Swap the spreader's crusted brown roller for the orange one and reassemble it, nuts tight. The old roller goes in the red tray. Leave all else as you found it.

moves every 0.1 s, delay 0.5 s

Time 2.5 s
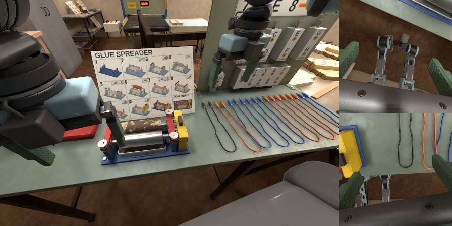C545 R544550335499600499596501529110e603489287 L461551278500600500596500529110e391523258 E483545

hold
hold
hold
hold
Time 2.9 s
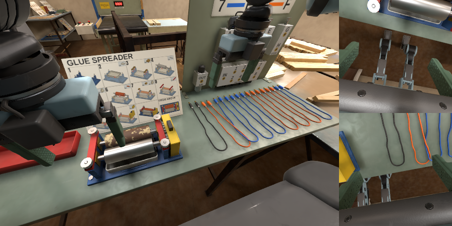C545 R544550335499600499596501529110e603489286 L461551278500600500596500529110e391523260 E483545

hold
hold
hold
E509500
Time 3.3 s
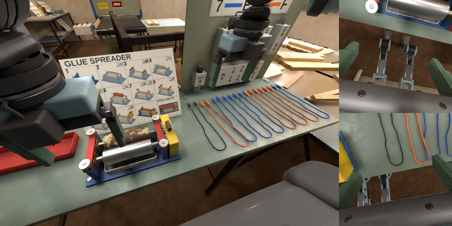C545 R544550335499600499596501529110e603489286 L461550278500600500596500529110e390523262 E483544

E532502
E561504
E581505
E580504
E558503
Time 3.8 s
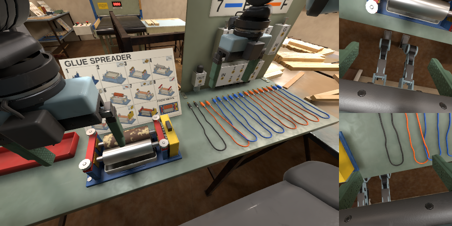C545 R544550335500600499596501529110e603489286 L461551278500600500596500529110e391523262 E483545

hold
hold
hold
hold
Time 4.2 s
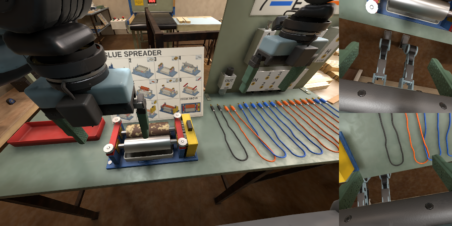C545 R568549321499600499600501505110e613488258 L474550286500600500600500505110e402523287 E497545

hold
hold
hold
hold
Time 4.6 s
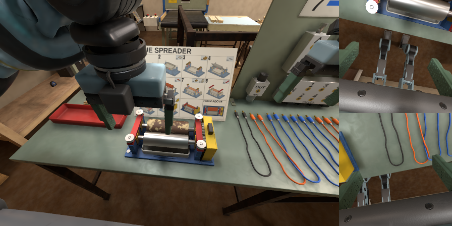C546 R581549309499600500599501490110e616488241 L483550289500600500599500489110e411523302 E506546

R502499499500501500500
R505498498501502500500
R508497498501503500500
R511497497501504500500
R514496496501505500500e504498489
R517495494502505500500e504498486
R519494493502506500500e506500484
R521494491502508500500e507502483
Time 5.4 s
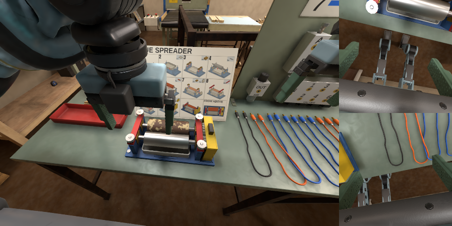C546 R582549309499600500599501488110e617488239 L483550289500600500599500489110e411523302 E506546

R522494490502509500500e508502481
R523495489502509501500e509503479
R524495488503509501500e509505478
R525496486503510502500e510507476
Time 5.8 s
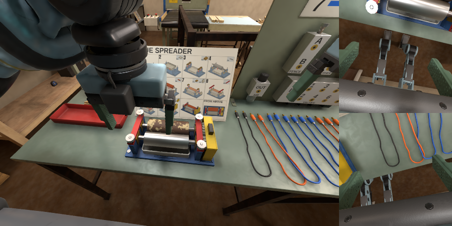C546 R588547307499600502598501481110e619488235 L483550290500600500599500489110e411523302 E506546

R525498485502510503500e511509476
R524499484502510503500e511511476
R523502483502510503500e511513476
R522504483502510504500e511516476
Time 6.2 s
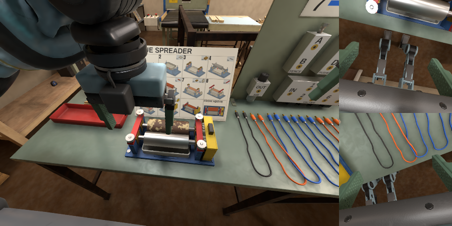C546 R598545303499600506595503469110e622489226 L483550290500600500599500489110e411523302 E506546

R520506484502510505500e511518477
R517508484502510506500e511520478
R514510485502509507500
R511513487501508507500
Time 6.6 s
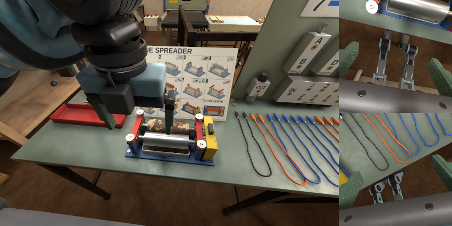C546 R608543297496599510589508455110e627493216 L483550290500600500599500489110e411523302 E506546

R507515489500507508500
R504516492500506508500e510527490
R500516494501504508500e510530493
R496517497501503508500e509530496
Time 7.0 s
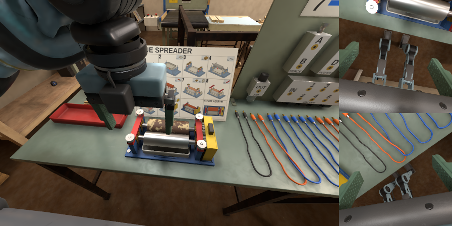C546 R617546289490598515580516443110e632501205 L483550289500600500599500489110e411523302 E506546

R493517499500503507500e508530500
R489517502499502507500e507528505
R486517504498500507500e507529509
R484516505498499506500e506527513
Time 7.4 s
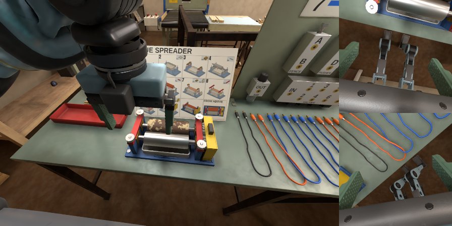C546 R621552285480596518571527435110e637513199 L483550290500600500599500489110e411523302 E506546

R482515507497499505500e505525516
R480513508497498504500e505522519
R479511509497497503500
R478508510497497502500
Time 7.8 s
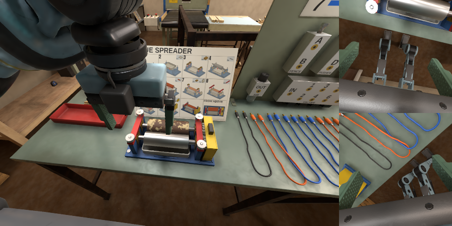C546 R618559284470593519565535432110e640526199 L483550289500600500599500489110e411523302 E506546

R476507510496496500500
R476505510497495499500e500511528
R477503510498495498500e499500525
R478501509498496497500e498496524
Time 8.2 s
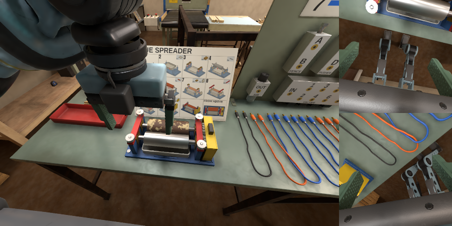C546 R610566287462591515563537432110e643537205 L483550289500600500599500489110e411523302 E506546

R479500508498496496500e496496527
R481498508498496494500e496495525
R482497507498496493500e496493523
R484497506499496493500e495491522
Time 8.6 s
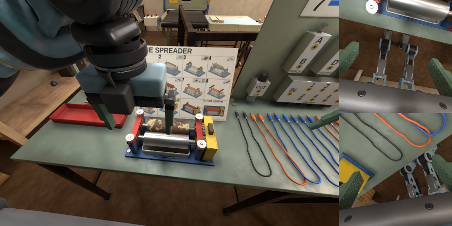C546 R600569291461592508567534434110e643544217 L483550290500600500599500489110e411523302 E506546

R486496506499497493500e494490521
R488495505499497493500e494489519
R489495504500498493500e494487517
R491495504500498492500e494487514 Le500501500
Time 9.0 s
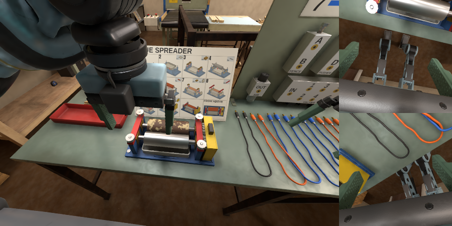C546 R592569294465594503572529437110e641542228 L483550289500600500599500489110e411523302 E506546

R493495504500498492500e494485512
R494495503500499493500e494487511
R495495502501499494500e494487509
R496496502501499494500e495490508
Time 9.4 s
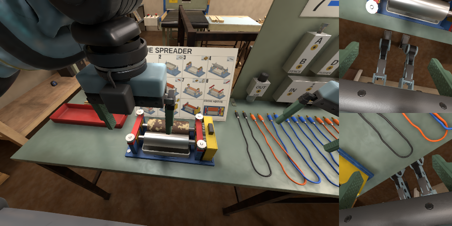C546 R585567297477597499579518441110e639538237 L483550290500600500599500489110e411523302 E506546

R497495502501500494500e496490506
R498497501500500495500e497491504
R499497501500500496500
R499497501500500497500
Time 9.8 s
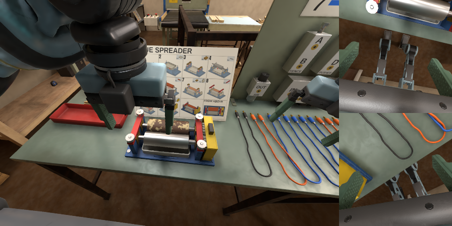C546 R582565299488599499581509443110e636531243 L483550289500600500599500489110e411523302 E506546

hold
R500499500500500499500
hold
hold
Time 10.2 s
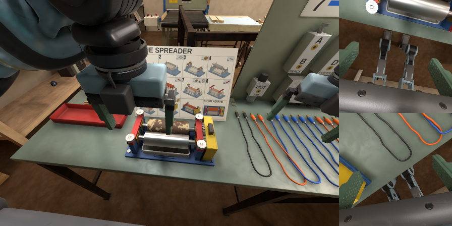C546 R580564299496600500582503443110e634527246 L483550290500600500599500489110e411523302 E506546

hold
L507503503500500500460e504496500
L516507507500500500460e507488499
L525511512500500500460e515483499
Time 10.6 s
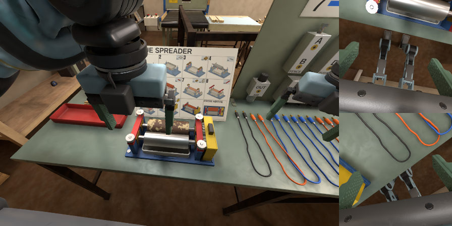C546 R580563300500600500582500443110e633526247 L483550290500600500599500489110e411523302 E506546

L533514516500500500460e525490503
L536517518501500500460
L537518519501500500472
L537517518
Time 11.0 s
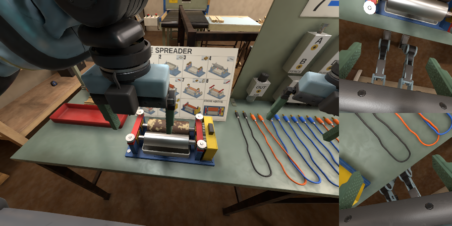C546 R580562300500600500582500443110e633526247 L485551290500600500599500489096e412522302 E506546

L537517518
L538517518
L538517518
L537517517
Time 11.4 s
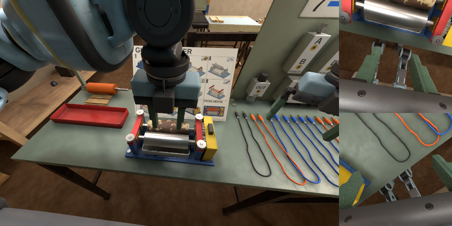C546 R580563300500600500582500443110e633526247 L497557296500600500599500489045e422519303 E506546

L535516517e535507497
L528513514e529505496
L520509509e520504497
L510505504e510503498
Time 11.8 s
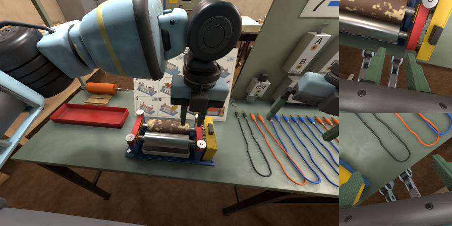C546 R580563300500600500582500443110e633526247 L515565305500600500599500489032e437523305 E506546

hold
L500501500500499500500
hold
L500500500
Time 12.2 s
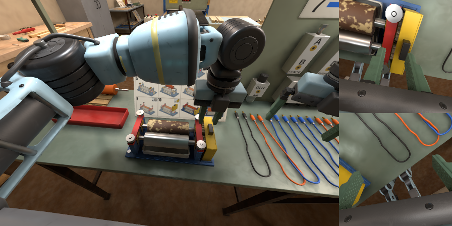C546 R580563300500600500582500443110e633526247 L529571312500600500599500490032e452526304 E506546

L500501500
L502503497500501500500
L504507495
L504512495500501500500
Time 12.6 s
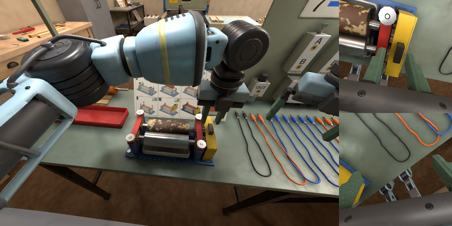C546 R580563300500600500582500443110e633526247 L531572312500600500600500490032e454526303 E506546

L503515496500501500500
L502514498
L500512499
hold
L500502500
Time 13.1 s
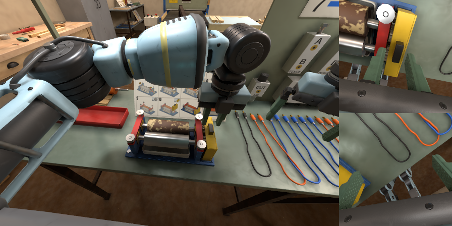C546 R580563300500600500582500443110e633526247 L531573311500600500599500489032e455527303 E506546

hold
L500500500500500500468
hold
hold
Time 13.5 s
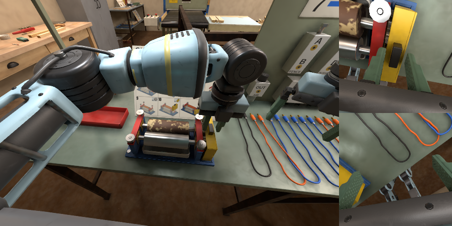C546 R580563300500600500582500443110e633526247 L532579310500600500599500489032e456531303 E506546

hold
hold
hold
hold
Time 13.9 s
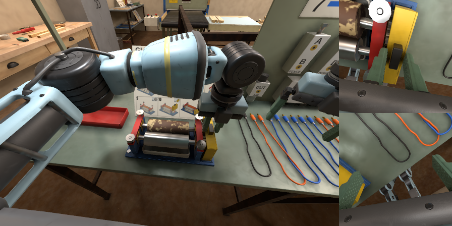C546 R580563300500600500582500443110e633526247 L532579310500600500599500489019e455531304 E506546

hold
L501493500
L502484500
L503471500
L504460500e506476493
Re500498499 L503451500e507471491
L500449499e504474491
